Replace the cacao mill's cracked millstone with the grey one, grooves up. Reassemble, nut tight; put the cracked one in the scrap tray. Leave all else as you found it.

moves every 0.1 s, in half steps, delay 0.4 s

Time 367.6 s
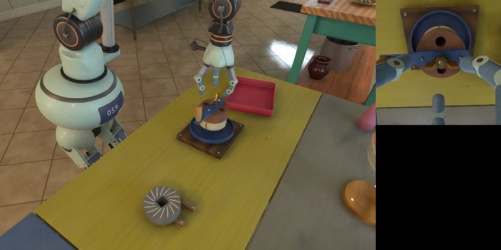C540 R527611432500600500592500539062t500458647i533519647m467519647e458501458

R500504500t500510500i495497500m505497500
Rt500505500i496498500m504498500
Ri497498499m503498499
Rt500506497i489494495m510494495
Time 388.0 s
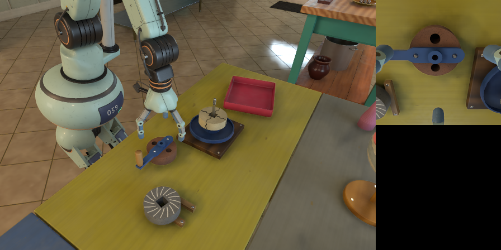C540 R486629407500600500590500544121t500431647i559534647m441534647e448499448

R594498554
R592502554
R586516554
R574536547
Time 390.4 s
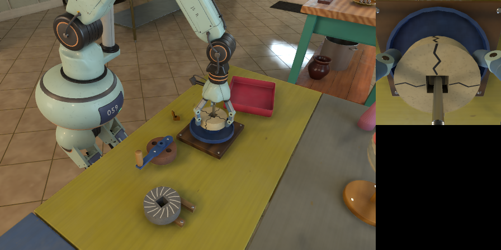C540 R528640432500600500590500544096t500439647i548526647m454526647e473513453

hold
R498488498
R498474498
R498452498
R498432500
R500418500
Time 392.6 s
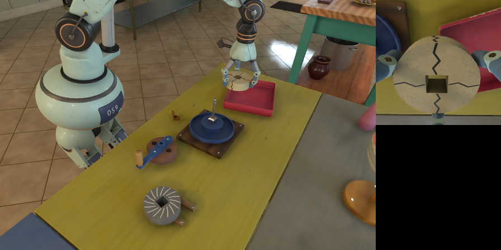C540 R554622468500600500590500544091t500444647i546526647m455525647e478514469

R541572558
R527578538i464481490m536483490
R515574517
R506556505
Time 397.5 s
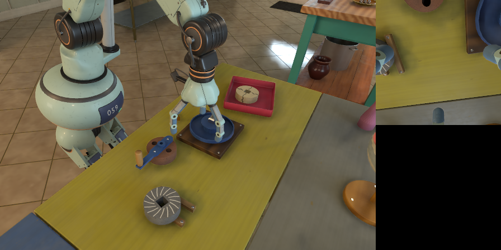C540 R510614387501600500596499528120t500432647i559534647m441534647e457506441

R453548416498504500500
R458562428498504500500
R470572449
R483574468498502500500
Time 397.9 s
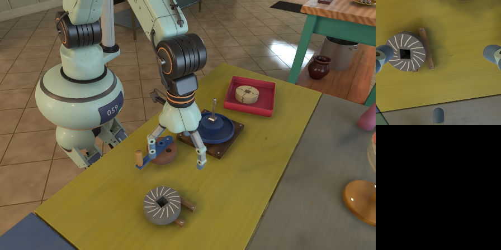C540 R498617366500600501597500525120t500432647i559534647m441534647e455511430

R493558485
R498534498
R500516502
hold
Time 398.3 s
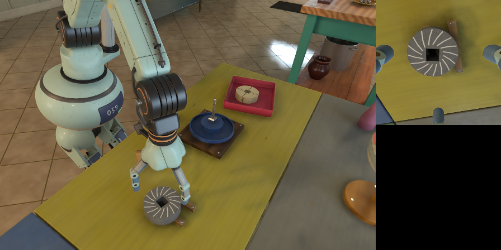C540 R490631353500600501597500523120t500432647i559534647m441534647e454520418

hold
R500510500
R498524500
R496542500
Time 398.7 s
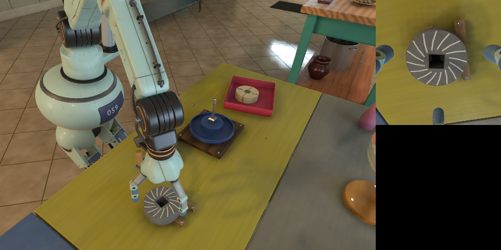C540 R489638352500600500598500522120t500432647i559534647m441534647e456525415

R494554499
R496550502
R498534502
R498516500
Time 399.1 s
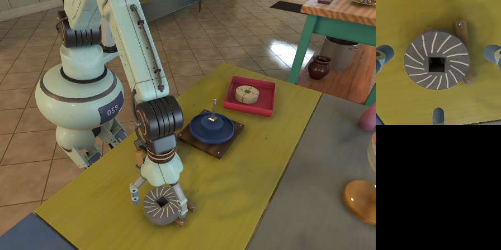C540 R489641352500600500598500522120t500432647i559534647m441534647e456526414

R500504500
R500500500
Rt500505500i495498500m504498500
Rt500511500i490494500m509494500
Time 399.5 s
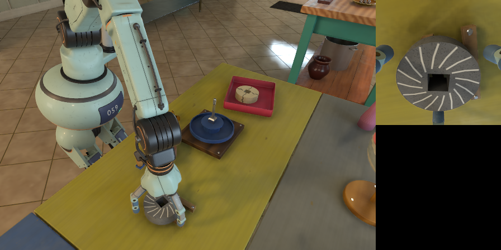C540 R488650352500600500598500522120t500432647i559534647m441534647e458531411

Rt500511500i490494500m509494500
Ri490494500m509495500
Rt500504500i490494500m510495500
Rt500504500i501500500m510495500
Rt500499500i495497500m505497500
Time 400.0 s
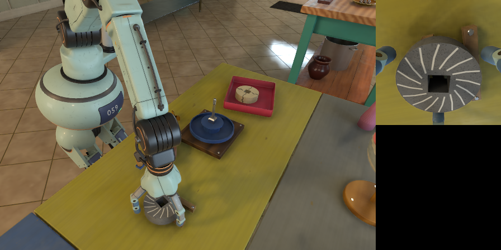C540 R488651352500600500598500522110t500437647i555532647m445532647e458531411

Rt500511499i479488497m519489497
Rt500523497i465480491m531481492
Rt500527497i463480490m535480490
Rt500526497m535481490
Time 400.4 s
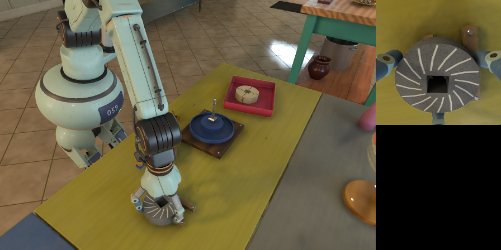C540 R488650352500600500598500522095t500444647i549528647m454527647e458531411

Ri465480490
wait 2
R500488500
R500474500
R500446500
R502422504
R507400515
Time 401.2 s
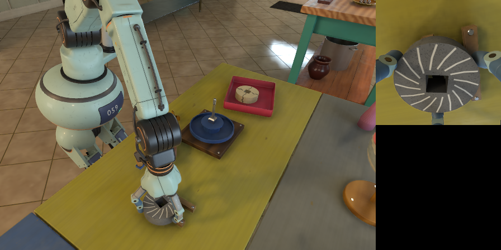C540 R488651352500600500598500522091t500444647i546526647m454525647e458531411

R512398527502498500500
R520404544502494500500
R529418559500494500500i465479490m534481490
R536432573500494500500
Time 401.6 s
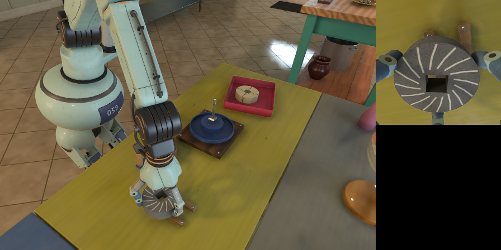C540 R488641352500600500598500522091t500444647i546526647m455525647e456526414

R541446582500492500500
R543460588500492502500
R542472590502492502500
R544482592502490500500
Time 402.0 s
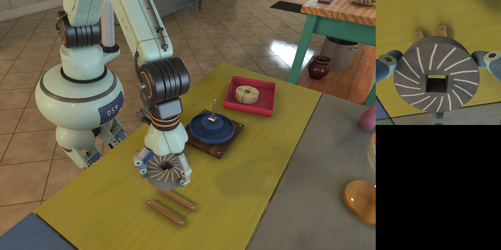C540 R492622361500600500597500525091t500444647i546526647m455525647e454514425

R544488590500490498500
R544492592500492500500
R544494592502492500500i466478490
R544496590502490500500
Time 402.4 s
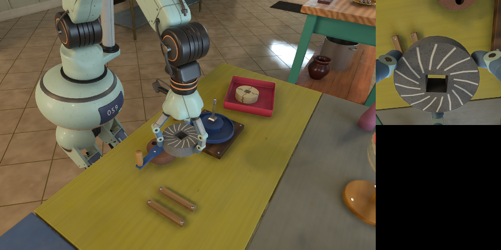C540 R502614379500600500595501530091t500444647i546526647m455525647e454506437

R544496590502490500500
R546494594500492500500
R546494592500492498500
R541494584502492498500
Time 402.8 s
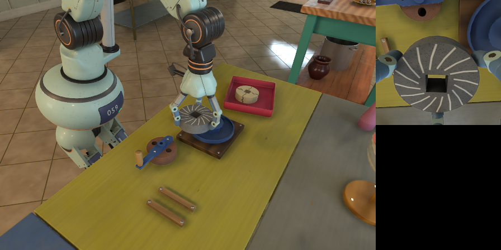C540 R512613400500600500593500537091t500444647i546525647m455525647e455503447

R534496573502492500500
R524496550
R514496529500498500500
R507494513m533480491
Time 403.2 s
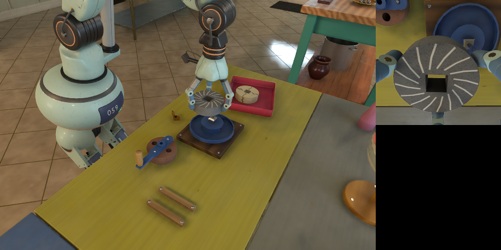C540 R522613419500600499590500543091t500444647i546525647m455525647e458502454

hold
hold
R498496500
hold
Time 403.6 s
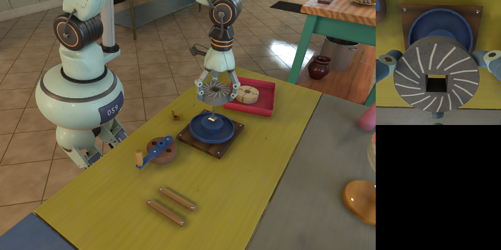C540 R528613431500600500589500546091t500444647i546525647m455525647e460502458

R500506502500498500500
R502520502
R502542502500498500500
R502560502
R500568502
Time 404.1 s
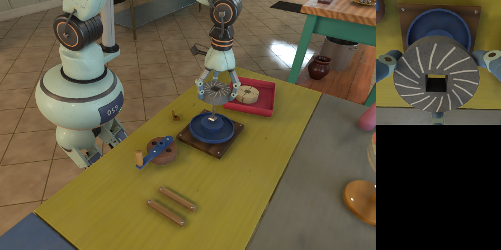C540 R528613432500600500589500546091t500444647i546525647m455525647e460502458

R500564500
R498550500
R498534500
R498524500
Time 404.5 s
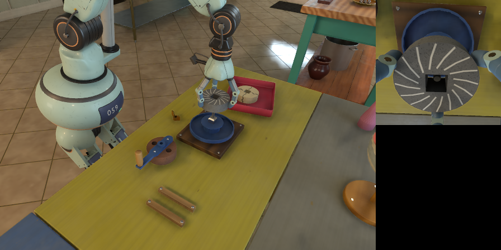C540 R529622432500600500588500548091t500444647i546525647m455525647e465505456

R500520500i466478490m532479490
R500516500
R500516500t500520498i474483494m525484494
Rt500507500i491494499m509495499
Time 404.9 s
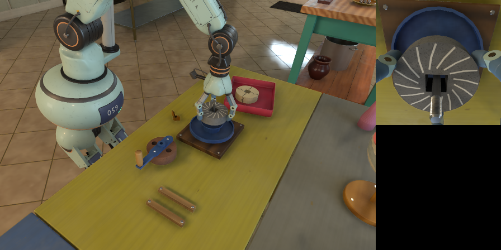C540 R529635432500600500588500548091t500444647i546525647m455525647e471510454

Rt500499500i501501500m499501500
Rt500497500i503502500m498502500
Rt500496500i504502500m496503500
Rt500487500i513508500m486509500
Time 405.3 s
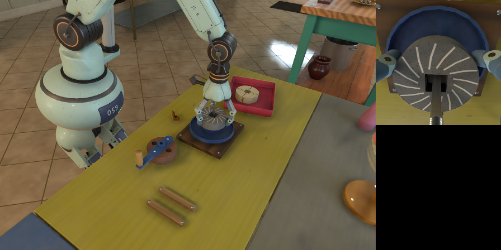C540 R529640432500600500588500548091t500443647i546525646m455524647e473513453

Rt500491500i511508500m488508500
Rt500496500i506506500
Ri501502500m498502500
hold
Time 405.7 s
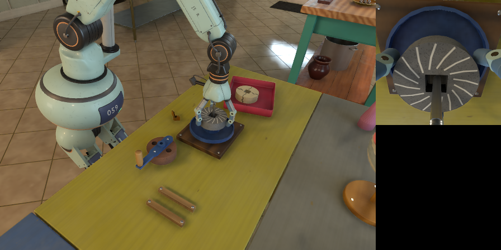C540 R529639432500600500588500548101t500438647i551527647m451527647e473513453

hold
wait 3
R500490500
R500476500
R500456500
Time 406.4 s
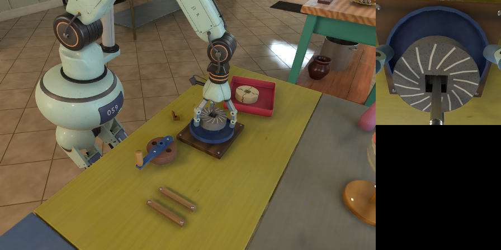C540 R528640432500600500588500548121t500432647i559534647m440534647e473513453

R498438500
R492418495
R481408488
R456424474
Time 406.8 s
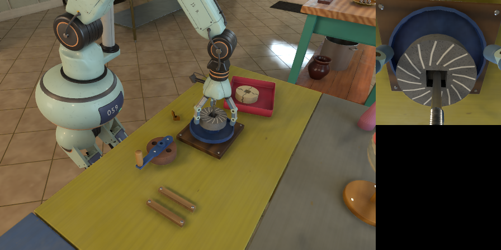C540 R528636432500600500588500548121t500432647i559534647m440534647e472512454

R433450460502502500500
R418476449
R410494444500504502500
R407502444
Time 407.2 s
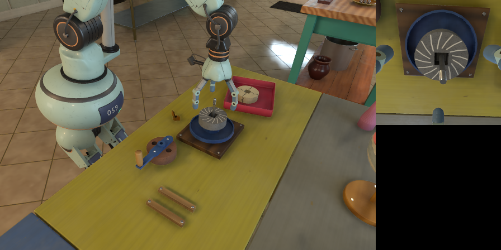C540 R526618430501600500588500548121t500432647i559534647m440534647e463504456

R408506444500502500500
R410518444500502500500
R418532449
R437550460500502502500
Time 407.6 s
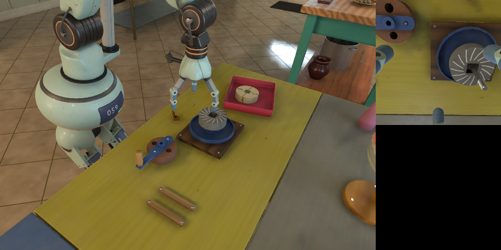C540 R507614419500600500589500546121t500432647i559534647m440534647e451497456

R456562474
R477554486
R492536495
R498518500
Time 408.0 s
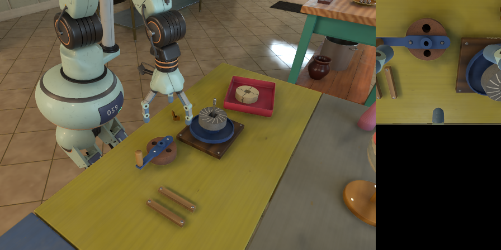C540 R489619408501600501589499545121t500432647i559534647m440534647e444495453

hold
hold
R502512500
R502528500498502500500
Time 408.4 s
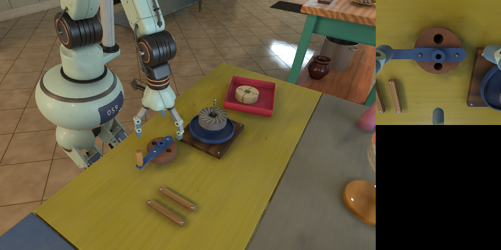C540 R484629405500600501590500544121t500432647i559534647m440534647e448499447

R502554500
R502574500
R502582500
R500580500
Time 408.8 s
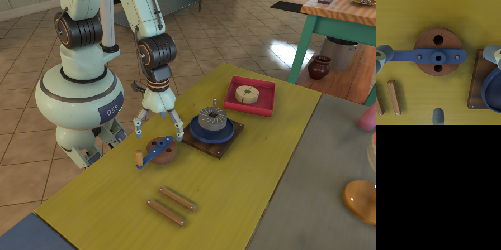C540 R484631405500600500590500544121t500432647i559534647m440534647e449499446

R500560500
R500538500
R500516500
hold
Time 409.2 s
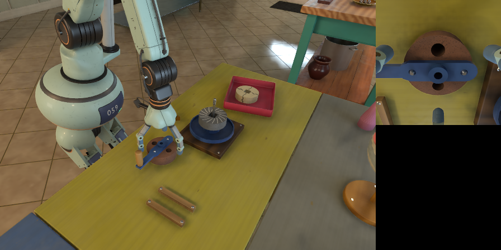C540 R485647405500600500590500544121t500432647i559534647m440534647e456507439

hold
Rt500507500i495497500m504498500
Rt500513500i490494500m510495500
Ri490494500m510495500
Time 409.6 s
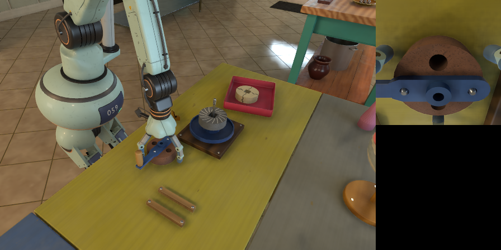C540 R485654405500600500590500544121t500432647i559534647m440534647e461512434

Ri490494500m509495500
Rt500503500i490494500m509494500
Rt500491500i501500500m509494500
Rt500503500i487493499m511494499
Rt500517499i473485495m524486495
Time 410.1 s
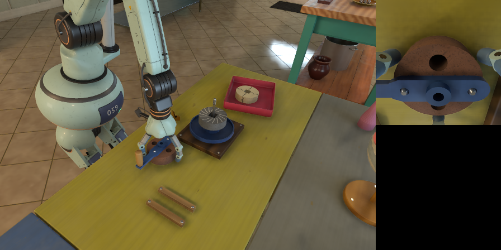C540 R484654405500600500590500544101t500443647i551529647m448530647e461512434

Rt500529496i462479489m534481490
Rt500527497i464480490
hold
hold
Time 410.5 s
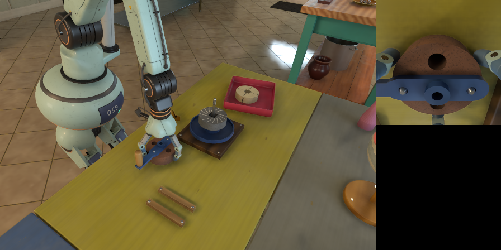C540 R485654405500600500590500544095t500440647i548527647m455525647e461512434

R500488500
R500472500
R500442500
R500414500
R502390502
R508384505
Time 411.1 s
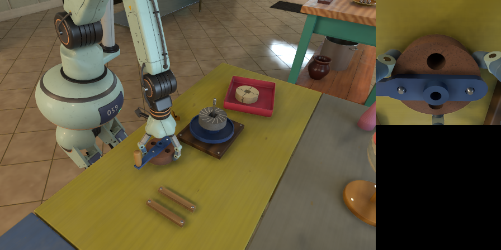C540 R484654405500600500590500544091t500443647i546526646m456525647e461512434

R519388512
R532396521
R553412533
R571434542
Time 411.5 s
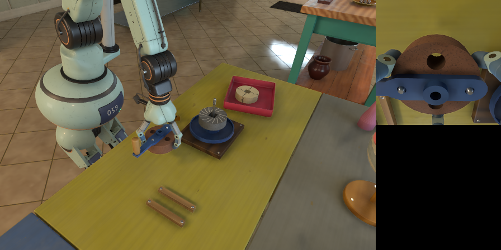C540 R485638406501600500590500544091t500442647i546526647m456524647e452503443

R584460549
R588480554
R590492556
R590496556
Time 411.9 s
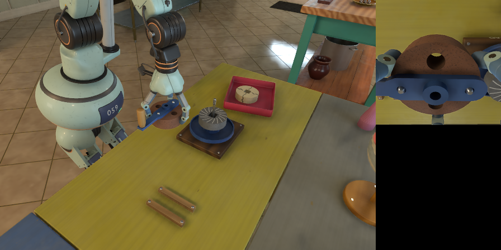C540 R492617410500600500590500544091t500442647i545526647m456524647e444495454

R582498551
R572498544i466479490m534483490
R552496531
R531494519
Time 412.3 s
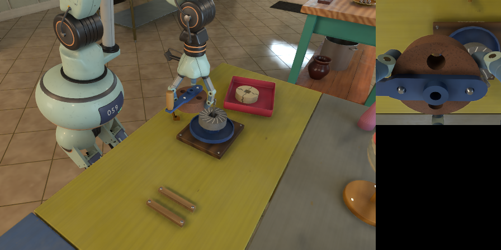C540 R511612421500600500590500543091t500442647i545526647m456524647e450497457

R513492509500500500500
hold
hold
hold
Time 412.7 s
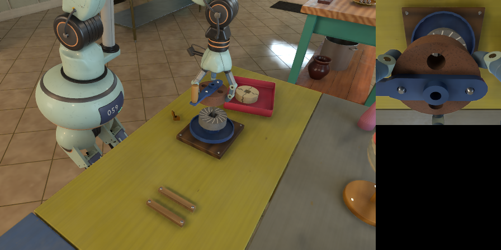C540 R527613431500600500590500544091t500443647i546526646m456525647e459501458

hold
R498494500
hold
R498492500
R498492500
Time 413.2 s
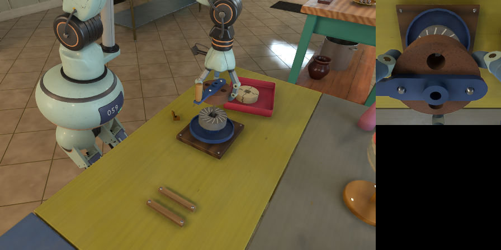C540 R528613432500600500590500544091t500442647i546526646m456525647e460502458

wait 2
R500494500
R502498502
R504502502
R504504502
R500502500
R498502500
R498502500
